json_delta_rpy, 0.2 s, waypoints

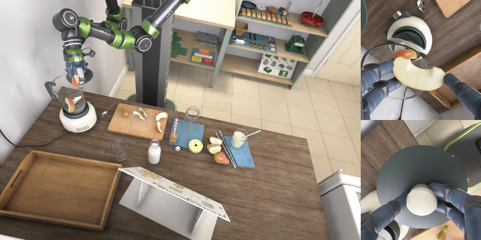R 366 -296 183, 0 0 -100, -86 50 0, 23, tips 0 -21 144, 12 18 146, -12 20 145. L 552 -186 318, 13 -13 -98, 68 73 0, 60, tips 0 39 145, 12 -43 147, -12 -33 146. Base. Camera 1220 289 1010, -63 0 -78, -15 98 12

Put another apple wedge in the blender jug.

{"right": {"position": {"x": 0.0, "y": -0.1, "z": 0.1}, "rotation": {"roll": 0.0, "pitch": -0.1, "yaw": 0.2}, "grip": 0.06, "thumb": {"thumb_x": 0.0, "thumb_y": 30.0, "thumb_z": -13.6}, "index": {"index_x": 0.0, "index_y": -25.1, "index_z": -11.6}, "middle": {"middle_x": 0.0, "middle_y": -29.5, "middle_z": -15.5}}, "left": {"position": {"x": -2.2, "y": -56.7, "z": -8.9}, "rotation": {"roll": 0.0, "pitch": 0.2, "yaw": 0.5}, "grip": 0.37, "thumb": {"thumb_x": 0.0, "thumb_y": -13.4, "thumb_z": -1.8}, "index": {"index_x": 0.0, "index_y": 13.6, "index_z": -1.1}, "middle": {"middle_x": 0.0, "middle_y": 8.4, "middle_z": -1.0}}, "base": {"forward": 0.4, "left": -0.6, "turn_left": 0.0}}
